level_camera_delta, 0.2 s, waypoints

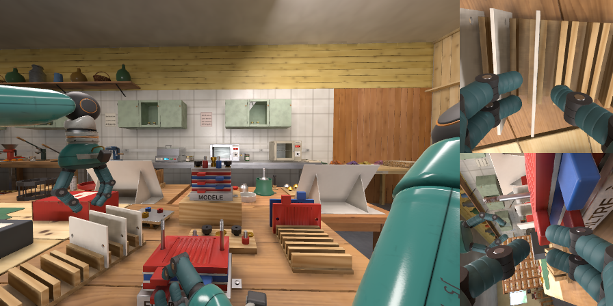R -95 209 233, -69 11 72, 4 99 -12, 13, tips 0 -14 143, 12 16 146, -12 16 145. L -353 133 379, 3 100 2, -36 3 -93, 24, tips 0 21 145, 12 -20 146, -12 -20 146. Base. Head 1 1. Camera 293, 0 3 100, 100 0 0

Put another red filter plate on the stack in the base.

R510498482501500500502t500498501i500501500m500501500 L491505503501500501499t500500499i500500499m500500499
